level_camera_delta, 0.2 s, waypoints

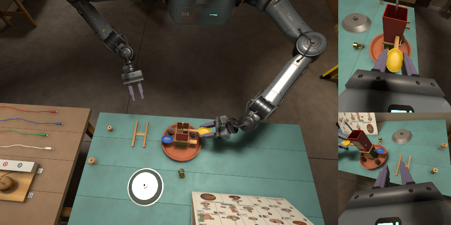R -172 796 517, 22 58 -79, -96 0 -27, 32. L 135 859 362, -82 57 6, 8 2 100, 40. Base. Camera 995, -2 88 48, 100 3 0

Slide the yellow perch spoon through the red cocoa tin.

R500500500 L482500501500500500493
